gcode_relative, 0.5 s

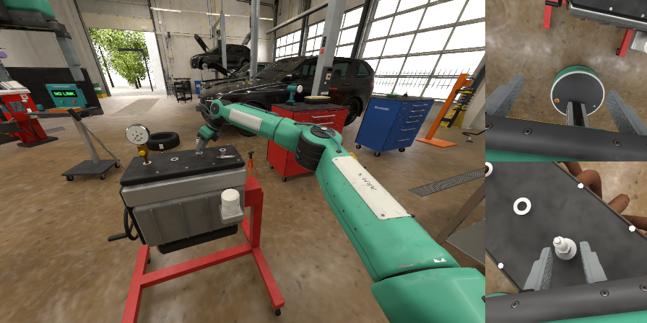R 844 -66 49, 34 45 -82, 80 -60 0, 37. L 614 236 337, 0 0 -100, 0 -100 0, 110. Camera 143 -29 336, 84 -28 -47, -32 -95 0

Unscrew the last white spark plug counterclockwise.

T1 G91 G1 X-4.5 Y9.3 Z-0.8 A-0.1 B0.2 C-51.7 S36.6
T2 G91 G1 X-1.0 Y-0.1 Z-0.5
